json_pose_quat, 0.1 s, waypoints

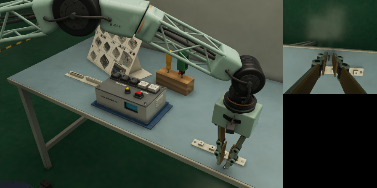R 479 -972 50, 0 2 -100, 6 100 2, 18. Base. Camera -196 -1096 759, 68 47 -56, 56 -83 -2
{"arm": {"position": [0.479, -0.972, 0.050], "rotation": [0.001, -0.030, -1.000, -0.008], "gripper": 0.018}, "base": [0.000, 0.000, 0.000]}

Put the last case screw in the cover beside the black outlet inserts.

{"arm": {"position": [0.480, -0.971, 0.048], "rotation": [0.000, -0.030, -1.000, -0.001]}, "base": [-0.001, 0.000, 0.000]}
